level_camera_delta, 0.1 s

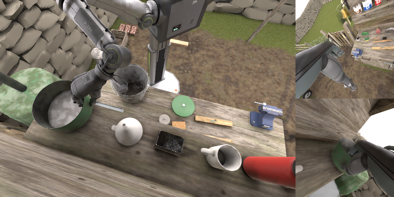R -246 511 194, -27 95 -17, -86 -31 -40, 0, tips 19 49 146, 25 64 149, 6 61 148, -14 59 143, -31 66 129. L 743 368 742, 0 100 0, -48 0 88, 114, tips 18 13 147, 25 -124 148, 5 -124 149, -15 -125 145, -33 -123 122. Camera 1109, 0 92 39, 100 1 0

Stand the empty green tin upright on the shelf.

R499501494498500501500t496537480i498472486m500492496r500499499l500496498 L500500500500500500500
